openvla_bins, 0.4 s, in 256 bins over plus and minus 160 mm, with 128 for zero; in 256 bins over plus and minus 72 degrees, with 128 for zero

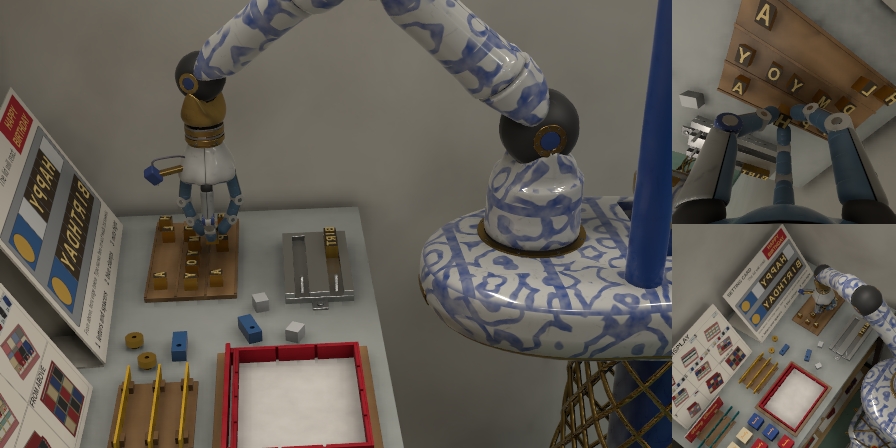R -196 7 1701, 1 89 45, -6 -45 89, 17, tips 0 -15 146, 15 8 147, -15 9 146. Base. Camera 851, -2 -89 -46

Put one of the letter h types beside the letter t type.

201 129 126 128 128 128 5 128 128 128 128 128 128 128 128 128 128 128 128
